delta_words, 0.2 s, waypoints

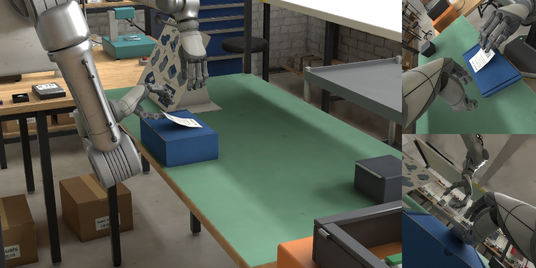R -116 558 1734, 76 51 40, 39 -85 35, 27, tips 15 29 134, 25 72 135, 7 72 135, -11 73 131. L -48 517 1875, -11 97 23, -40 -26 88, 49, tips 13 -18 134, 25 -83 136, 7 -83 135, -12 -85 132. Base. Camera 1477, -1 35 94, 100 2 0

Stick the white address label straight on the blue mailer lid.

R left 3 down 11 near 2 tipaway 0 open 1t500500500i500500500m500500500r500500500 Lt500500500i500500500m500499500r500500500 B500500500
